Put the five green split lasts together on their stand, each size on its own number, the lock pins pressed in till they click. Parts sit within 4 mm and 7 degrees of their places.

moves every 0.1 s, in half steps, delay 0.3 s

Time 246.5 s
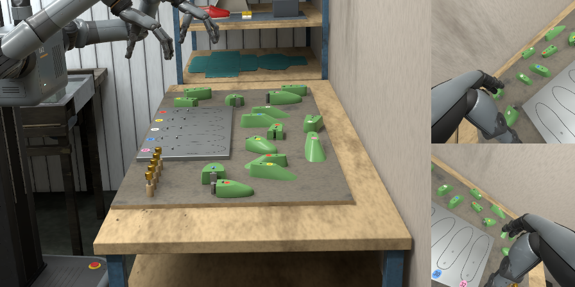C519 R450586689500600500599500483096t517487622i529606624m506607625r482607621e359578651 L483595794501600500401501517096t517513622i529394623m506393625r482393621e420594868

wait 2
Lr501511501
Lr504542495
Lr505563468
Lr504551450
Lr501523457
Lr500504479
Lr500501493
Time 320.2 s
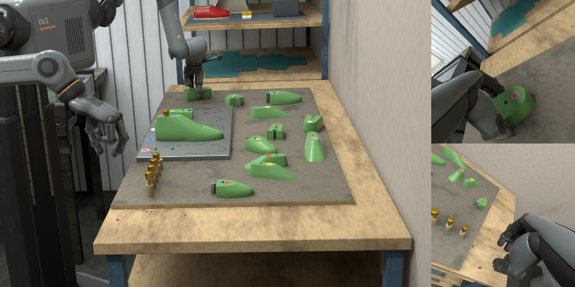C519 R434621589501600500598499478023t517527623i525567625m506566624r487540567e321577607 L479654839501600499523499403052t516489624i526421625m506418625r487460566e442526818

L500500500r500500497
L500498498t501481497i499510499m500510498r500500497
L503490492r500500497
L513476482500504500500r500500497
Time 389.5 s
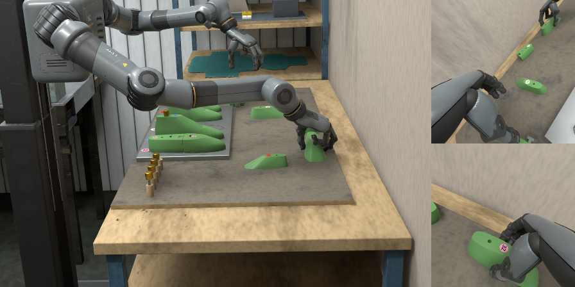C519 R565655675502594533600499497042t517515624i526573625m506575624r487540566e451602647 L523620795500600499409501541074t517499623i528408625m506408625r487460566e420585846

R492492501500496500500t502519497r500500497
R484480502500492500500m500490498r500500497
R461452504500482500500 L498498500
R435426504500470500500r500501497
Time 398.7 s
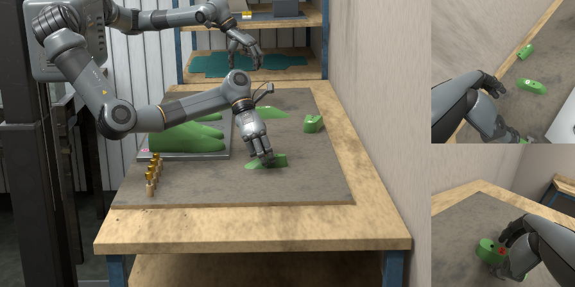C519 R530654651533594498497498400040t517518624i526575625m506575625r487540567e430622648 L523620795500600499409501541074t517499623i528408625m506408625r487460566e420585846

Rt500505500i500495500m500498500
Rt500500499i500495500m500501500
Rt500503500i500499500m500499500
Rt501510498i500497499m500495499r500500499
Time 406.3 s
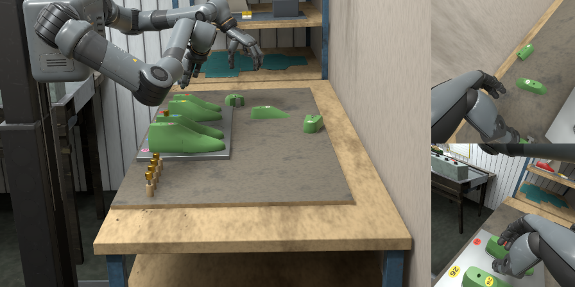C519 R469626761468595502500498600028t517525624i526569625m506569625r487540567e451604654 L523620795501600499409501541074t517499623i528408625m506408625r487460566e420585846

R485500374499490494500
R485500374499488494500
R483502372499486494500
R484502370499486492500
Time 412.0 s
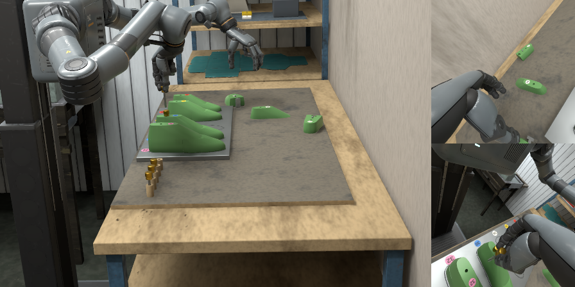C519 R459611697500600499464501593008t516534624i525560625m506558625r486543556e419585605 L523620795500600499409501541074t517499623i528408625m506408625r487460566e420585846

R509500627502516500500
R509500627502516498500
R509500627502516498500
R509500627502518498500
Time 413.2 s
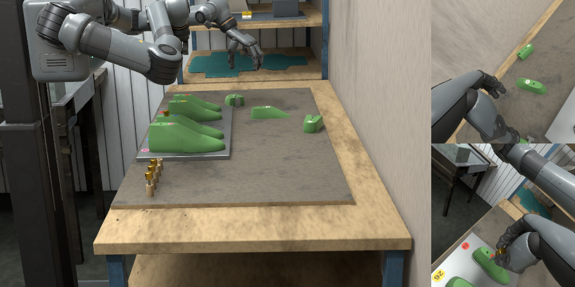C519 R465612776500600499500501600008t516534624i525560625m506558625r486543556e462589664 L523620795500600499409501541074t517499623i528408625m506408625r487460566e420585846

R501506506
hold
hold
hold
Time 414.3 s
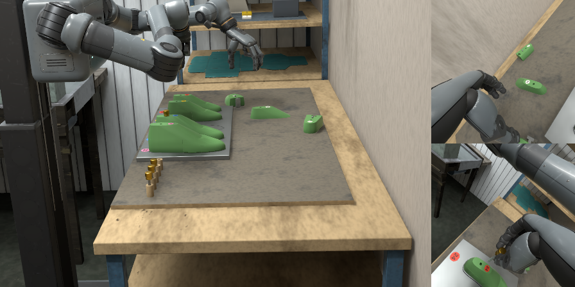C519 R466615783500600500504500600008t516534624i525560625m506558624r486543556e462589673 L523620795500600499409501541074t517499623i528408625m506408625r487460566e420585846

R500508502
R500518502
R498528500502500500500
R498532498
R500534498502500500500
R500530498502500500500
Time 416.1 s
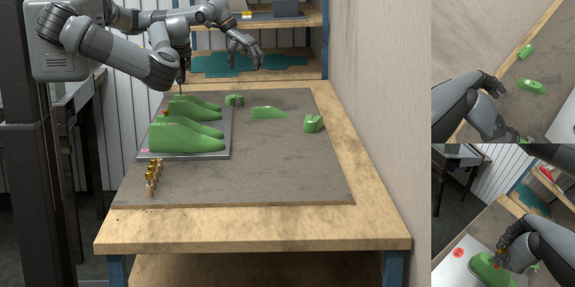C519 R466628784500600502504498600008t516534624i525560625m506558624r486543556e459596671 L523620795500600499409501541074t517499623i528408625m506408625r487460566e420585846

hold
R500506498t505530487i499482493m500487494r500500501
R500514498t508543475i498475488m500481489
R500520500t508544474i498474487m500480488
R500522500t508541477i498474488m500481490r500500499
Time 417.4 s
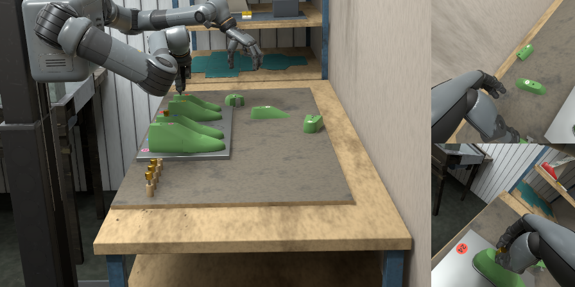C519 R466636784500600503504497600006t516536623i525560625m506558624r486543556e457599670 L522620795501600499409501541074t517499623i528408625m506408625r487460566e420585846

R500518500
R500526500
R500530500
R500530502
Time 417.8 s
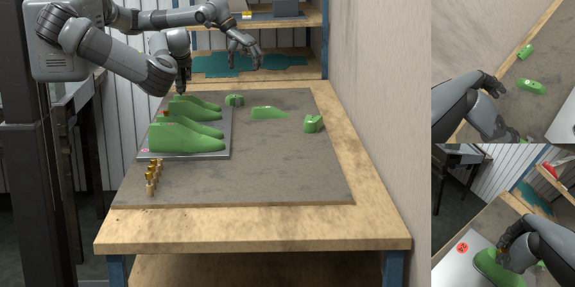C519 R466636784500600503504497600006t515536623i525560625m506558624r486543556e457599670 L522620795501600499409501541074t517499623i528408625m506408625r487460566e420585846

R500528502
R500526500
R500516500
R500506500
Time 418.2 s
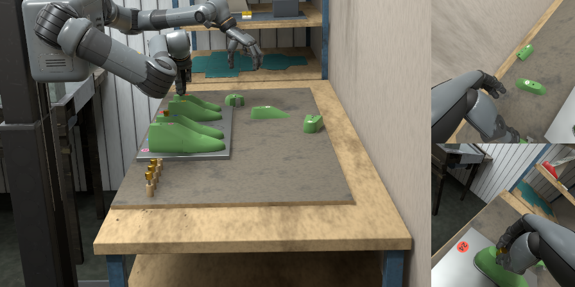C519 R466638784501600503504497600006t514535623i525559625m506558624r486543556e456600670 L522620794501600499409501541074t517499623i528408625m506408625r487460566e420585846

R500498502
R500492500
R500490500
Rt508540479i498477490m500480489
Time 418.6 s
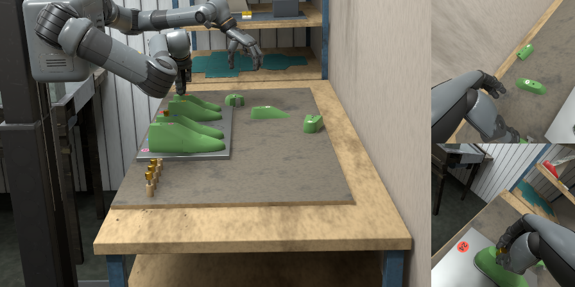C519 R466637784500600502504498600006t514535623i525559625m506558624r486543556e457600670 L523620795500600499409501541074t517499623i528408625m506408625r487460566e420585846

Rt509543475i498475488m500478487
L500500498
hold
R500502500
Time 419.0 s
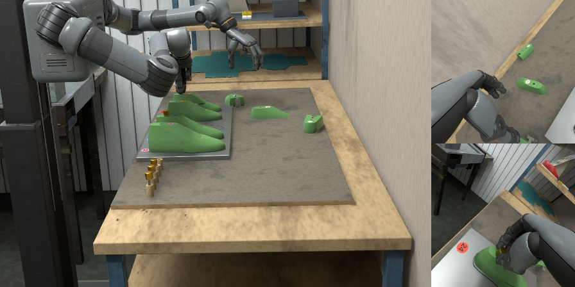C519 R466636784500600502504498600006t514535623i525559625m506558625r486543556e457599670 L523620795500600499409501541074t517499623i528408625m506408625r487460566e420585846

R500504498t507534484i498481492m500483491
R500504498t502513496i499493498m500494497
R500502500t500499500i500501500m500501500
Rt500499500i500501500m500501500
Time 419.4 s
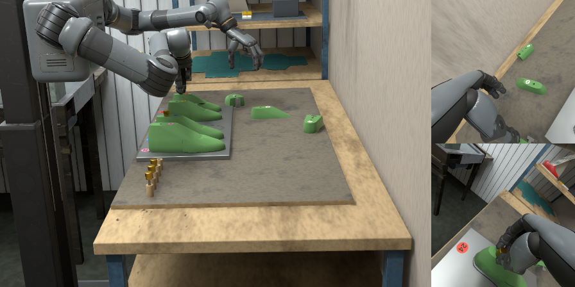C519 R466637784500600502504498600007t514535623i525559625m506558625r486543556e457599670 L523620795500600499409501541074t517499623i528408625m506408625r487460566e420585846

Rt500499500i500502500m500501500
R498498500t500499500i500502500m500502500
R498496500t500496499i500505499m500506499r500499502 L498500502
R498492500t502493499i501507499m500509499r500499505
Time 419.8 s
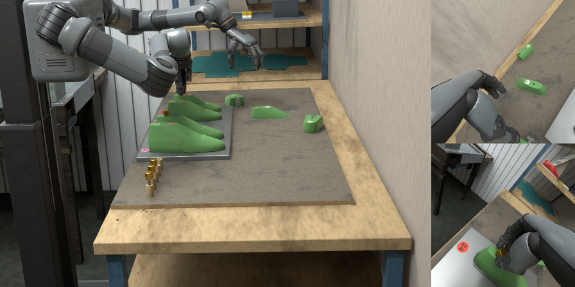C519 R466637784500600502504498600011t514532624i525561625m506560625r486543556e457599670 L523620795501600499409501541074t517499623i528408625m506408625r487460566e420585846

R500484498t503493500i500505500m500506500r500497506
R504462488500504500500t502497500i500502500m500502500r500498506
R508440475500510500500r500499505
R514436450498520500500t500501500m500499500r500500504
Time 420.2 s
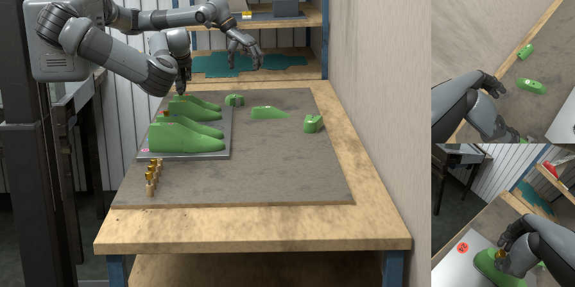C519 R465636784500600502504498600023t515527623i525567625m506567624r487542560e457599670 L523620795501600499409501541074t517499623i528408625m506408625r487460566e420585846

R521446426498528500500
R531466404500536500500
R536486388500542502500
R537498380498542502500
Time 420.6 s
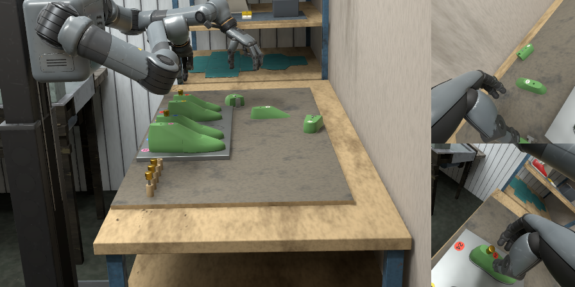C519 R468624776501600501515498599025t517526623i525567625m506567624r487540566e458596665 L523620795500600499409501541074t517499623i528408625m506408625r487460566e420585846

R537500378498542500500
R539502379498540500500 L500500500
R539502379498538502500
R539502379498536502500
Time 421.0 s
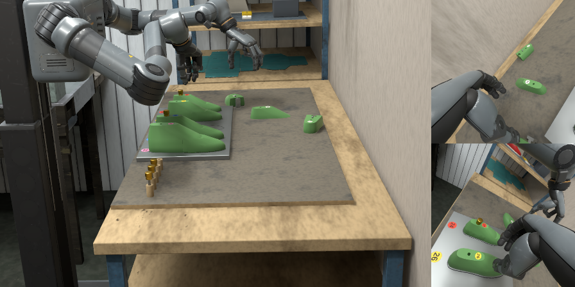C519 R475621752501600502544498590025t517526623i525567625m506567624r487540566e453598646 L523620795500600499409501541074t517499623i528408625m506408625r487460566e420585846

R537502380498534500500
R537502380498532500500
R537502380498530500500
R539502379498528502500
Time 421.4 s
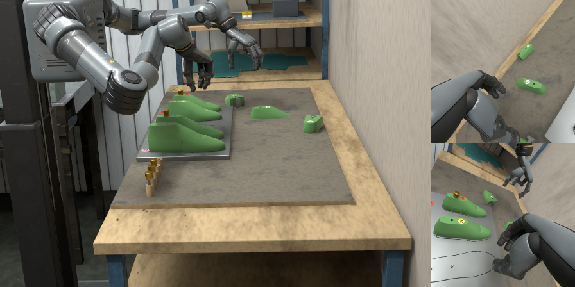C519 R484621726501600501567499574025t517526623i525567625m506567624r487540566e441598627 L523620795501600499409501541074t517499623i528408625m506408625r487460566e420585846

R539500381500528502500
R539500381500526500500
R537502378498524500500e440452456
R537500378498522500500
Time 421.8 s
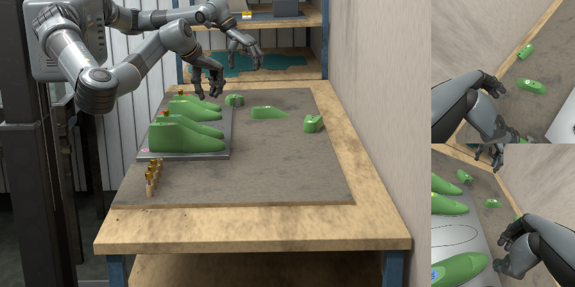C519 R491621700501600500581499558025t517526623i525567625m506567624r487540566e426593612 L523620795501600499409501541074t517499623i528408625m506408625r487460566e420585846

R539500381498520500500
R539500381498518500500
R538500382500516500500
R536500384500514500500
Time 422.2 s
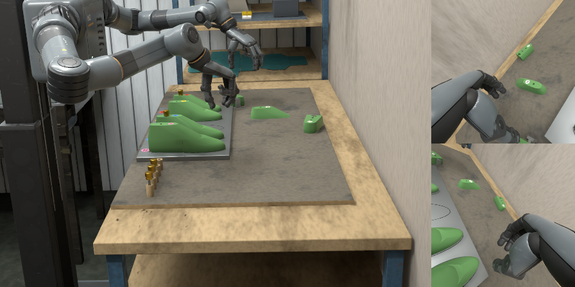C519 R499621674501600500590499543025t517526623i525567625m506567624r487540566e413583602 L523620795501600499409501541074t517499623i528408625m506408625r487460566e420585846

R533500390498512500500
R528500409498510500500
R522500435
R512500461
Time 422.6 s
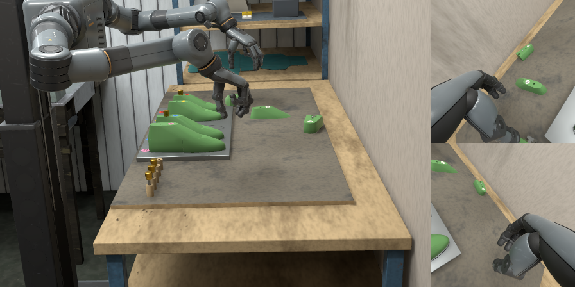C519 R507621649501600500595499533025t517526623i525567625m506567624r487540566e405575598 L523620795501600499409501541074t517499623i528408625m506408625r487460566e420585846

R505500483500502500500
R501500494
hold
hold
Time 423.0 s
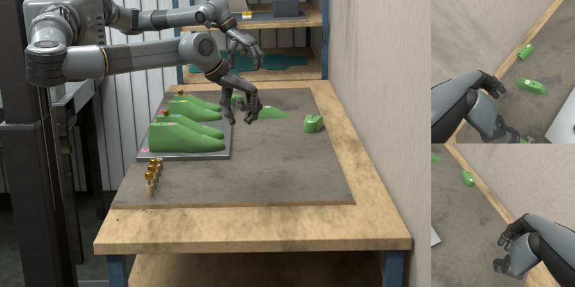C519 R511621636500600500596500529025t517526623i525567625m506567624r487540566e403572598 L523620795500600499409501541074t517499623i528408625m506408625r487460566e420585846

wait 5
B499500496
B496500486
B492500470
R494498497 L499498496 B488501454
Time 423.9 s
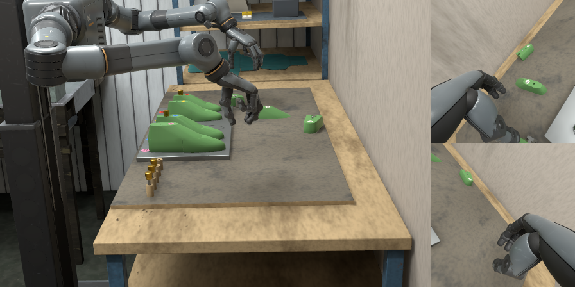C519 R511621636500600500596500529025t517526623i525567625m506567624r487540566e403572598 L523620795501600499409501541074t517499623i528408625m506408625r487460566e420585846

R493498495 B485501442
B482501434
L498498498 B480501428
R498500502 B480502425
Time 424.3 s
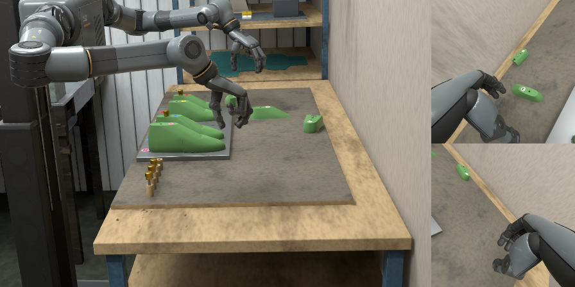C519 R502621627500600499598500522025t517526623i525567625m506567624r487540566e391572596 L525621785500600499412501548074t517499623i528408625m506408625r487460566e426585843

B480502425
B481501431
B483501439
B486501449
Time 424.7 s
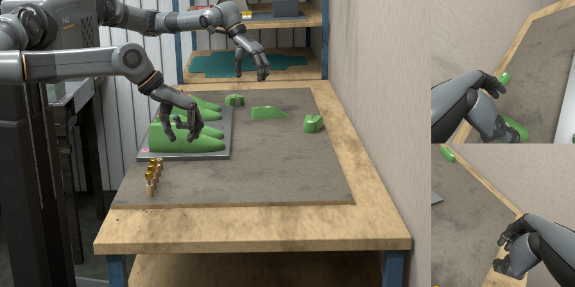C519 R465621602500600499600500498025t517526623i525567625m506567624r487540566e346572599 L525620750500600499426501567074t517499623i528408625m506408625r487460566e445585828

R504500503 B489501461
L504502503 B493501477
R504500501 L503502505
R506500501 L503502505
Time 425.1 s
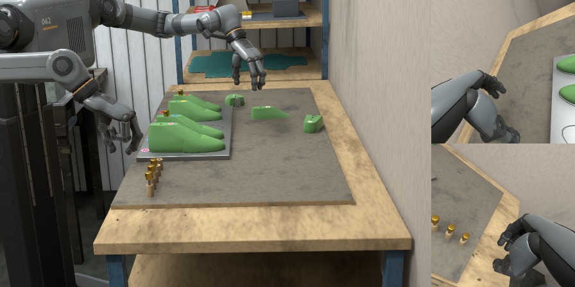C519 R438621590501600500598499482025t517526623i525567625m506567624r487540566e325572605 L520620726500600499437501578074t517499623i528408625m506408625r487460566e453585818

hold
hold
hold
hold
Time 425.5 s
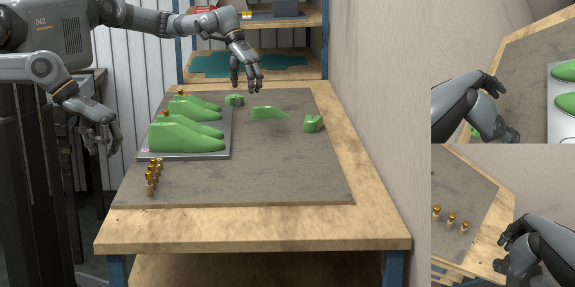C519 R431621588500600500598499478025t517526623i525567625m506567624r487540566e318572607 L519620721500600499441501580074t517499623i528408625m506408625r487460566e455585816

hold
hold
B500500500
L497500495500502500500
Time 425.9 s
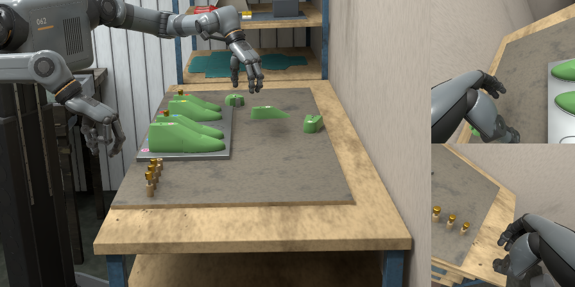C519 R431621588500600499598500478025t517526623i525567625m506567624r487540566e319572607 L519620722500600499440501580074t517499623i528408625m506408625r487460566e454585816

L490498488500504500500t500496500i500501499m500502499
L476498470500512500500t500491500i499507499m500508499
L463500450500520500500t500487500i499511500m500512500
L449500425500528500500t500488500i499513500m500512500
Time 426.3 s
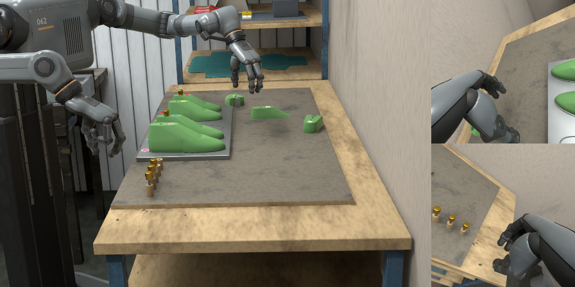C519 R432621588500600499598500478025t517526623i525567625m506567624r487540566e319572607 L519620721500600499441501581074t517499623i528408625m506408625r487460566e454585816

L437500409500534500500t500489500i499513500m500512500
L432498401500538500500t500490500i499512500m500511500
L429498398500540500500t500491500i500505500m500505500
L428500400498540500500t500498500i500504500m500504500
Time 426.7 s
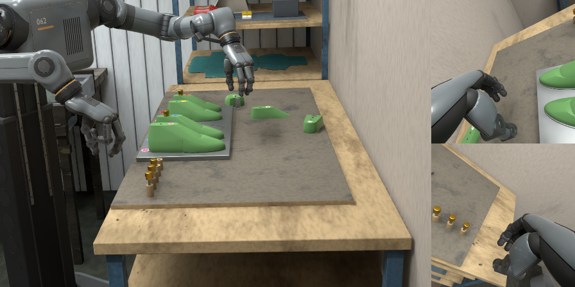C519 R432621588500600499598500478025t517526623i525567625m506567624r487540566e319572607 L509620709500600499455501589048t517486623i526421625m506421625r487460566e459589808

L429504398498540500500t500498500
L429510398500540500500
L427514398500540500500t501492499i500504500m500504499r500500498
L428522400498538502500t500499500i500501500m500501500r500500501
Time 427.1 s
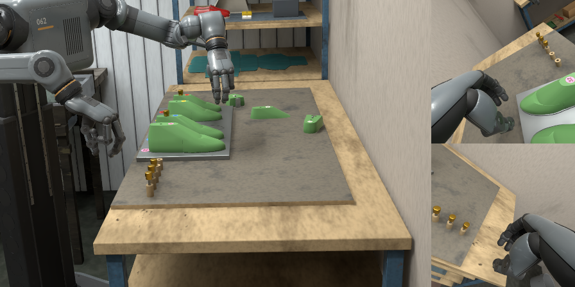C519 R432621588500600499598500478025t517526623i525567625m506567624r487540566e319572607 L494620687500600499484501599031t517477623i526430625m506429624r487460566e466593793

L428528400498538502500i500499500r500500501
L429530398498540500500r500500501
L429528398498540500500t500501500
L432528402500538500500
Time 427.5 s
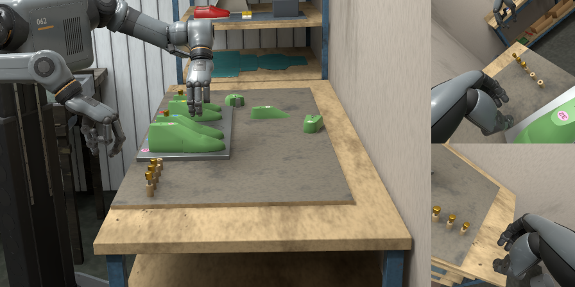C519 R432621588500600499598500478025t517526623i525567625m506567624r487540566e319572607 L480623668500600500510500600024t517473623i525433625m506432624r487460566e469596778

L433528407500536500500
L445526423498530500500
L458524443498522500500
L477516468498512500500
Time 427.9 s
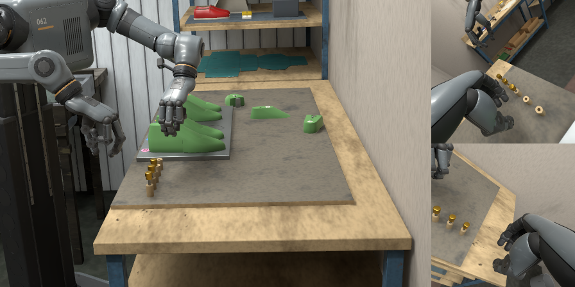C519 R432621588500600499598500478025t517526623i525567625m506567624r487540566e319572607 L465630646500600500538500592028t517476623i526431625m506432624r487460567e468597755

L490506486
hold
L500500500
L500500500500500500500
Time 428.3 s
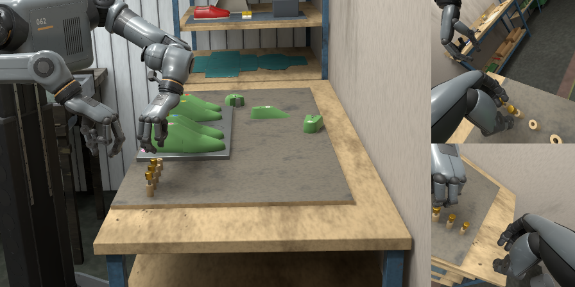C519 R431621588500600499598500478025t517526623i525567625m506567624r487540566e319572607 L455635633501600500554499584028t517475623i526431625m506432624r487460567e464596740

hold
hold
L498506500
L496514497500502500500
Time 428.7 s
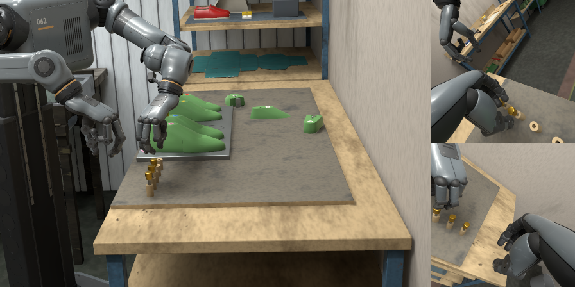C519 R432621588500600499598500478025t517526623i525567625m506567624r487540566e319572607 L455635632501600500554500584028t517476623i526431625m506432624r487460567e464596740

L495522495
L495526495
L496526497
L500522500t500497500i500502500m500502500
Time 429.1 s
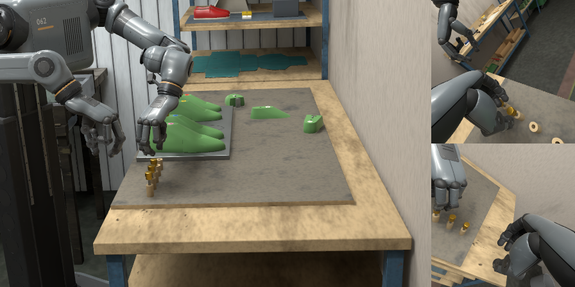C519 R432621588500600499598500478025t517526623i525567625m506567624r487540566e319572607 L454637632501600500555500584028t517476623i526431625m506432624r487460567e463597739

L500514500t500495500i500505500m500505500
L500508500
L500504500t500496500i500505500m500505500
Lt500497500i500505500m500505500
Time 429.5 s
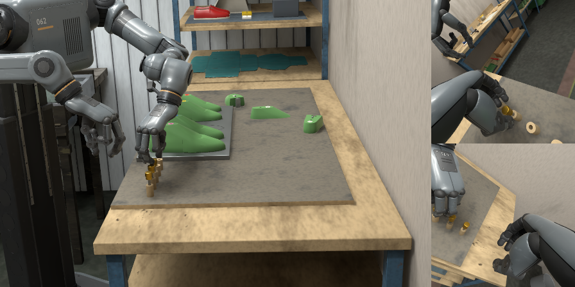C519 R432621588500600499598500478025t517526623i525567625m506567624r487540566e319572607 L454642631500600500555500584027t517475623i526431625m506432624r487460567e462598739

Lt500497500i500505500m500505500
Lt500496500i500505500m500505500
Lt500501500i500505500m500505500
Lt500499500i500501500m500501500
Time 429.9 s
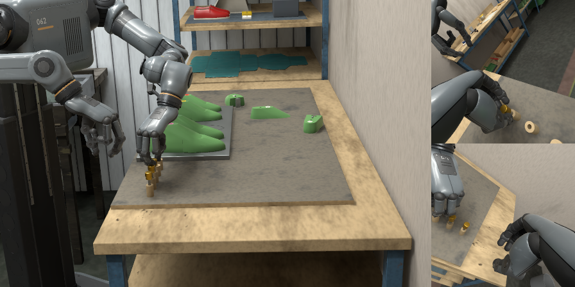C519 R432621588500600499598500478025t517526623i525567625m506567624r487540566e319572607 L454643631501600500555500584015t517470623i525437625m506438625r487460567e462599739

Lt501492498i500503499m500503498r500500499
Lt502484495i500505498m500505497r500500497
Lt502481494i499508497m500508496
Lr500500497
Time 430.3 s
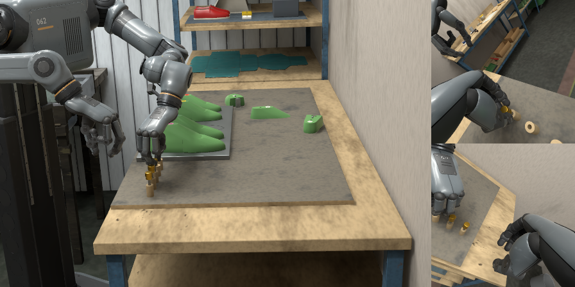C519 R432621588500600499598500478025t517526623i525567625m506567624r487540566e319572607 L454643631501600500555500584012t517470624i525441625m506442625r487460567e462599739

L500498502t501483494i499510496m500509496r500500497
L499498504t500488497i499507498m500507498r500500497
Lr500500497
Lm500507497r500500497
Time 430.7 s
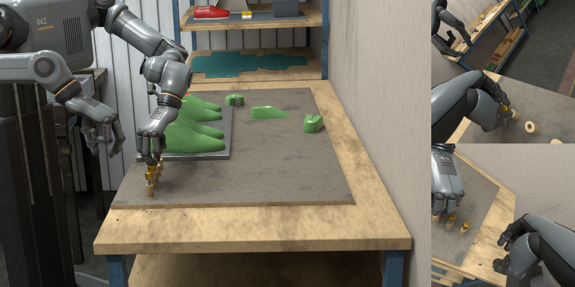C519 R432621588500600499598500478025t517526623i525567625m506567624r487540566e319572607 L454643631501600500555500584009t517467623i525441625m506442625r487460564e462599739

Lt501488496
Lt502487496r500499498
L500496500
L502490500t501486496r500499498
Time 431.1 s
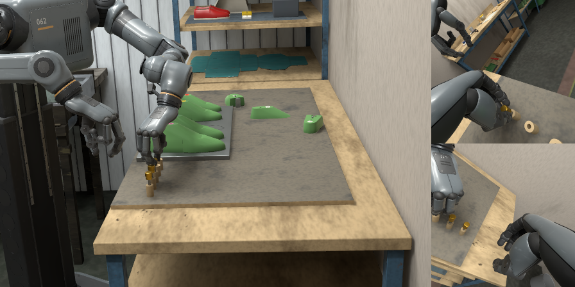C519 R432621588500600499598500478025t517526623i525567625m506567624r487540566e319572607 L454643632501600500555500584009t517467624i525442625m506442625r487460560e462599740

L502472500t501486495i499507497r500499499
L502446502r500499499
L500424512r500499499
L500414528500500502500t501484495i499508497m500508496
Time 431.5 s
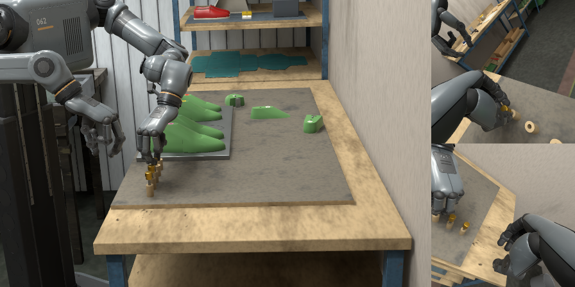C519 R432621588500600500598500478025t517526623i525567625m506567624r487540566e319572607 L454642632500600500555500584009t517467624i525442625m506442625r487459558e462599739

L502408553t501483494i499509497m500509496
L503408583
L504420608
L502438620e523488601
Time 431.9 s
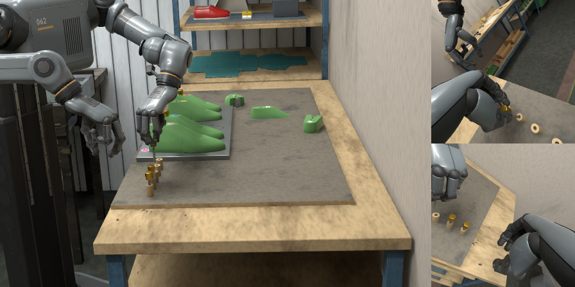C519 R432621588500600500598500478025t517526623i525567625m506567624r487540566e319572607 L454625636500600499555501584009t517467623i525442624m506442625r486457556e467594744

L501460624
L501482626
L500496615
L501500595
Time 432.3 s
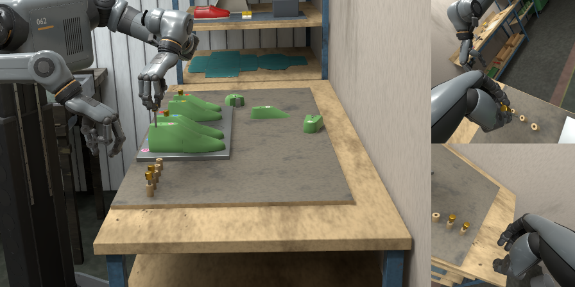C519 R432621588500600500598500478025t517526623i525567625m506567624r487540566e319572607 L455611655500600499555501584008t517467623i525442625m506442625r486457556e471592759

L501502569
L502502541
L502502516
hold
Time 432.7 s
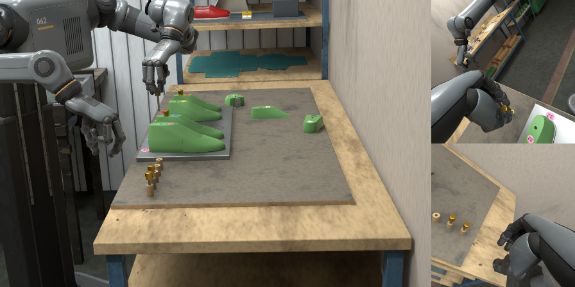C519 R432621588500600500598500478025t517526623i525567625m506567624r487540566e319572607 L455608679500600499555501584008t517467623i525442625m506442625r486457556e470592782

hold
hold
hold
L500502500
